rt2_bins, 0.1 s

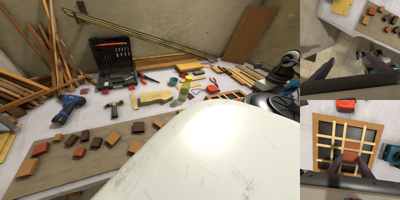R -19 -686 52, 0 0 -100, -52 -85 0, 59. L 330 330 225, 0 0 -100, 0 -100 0, 128. Base. Camera 125 -59 465, 48 -51 -71, -73 -68 0

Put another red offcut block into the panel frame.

0 128 128 128 127 127 128 108 128 128 128 128 128 128 0 128 128 128
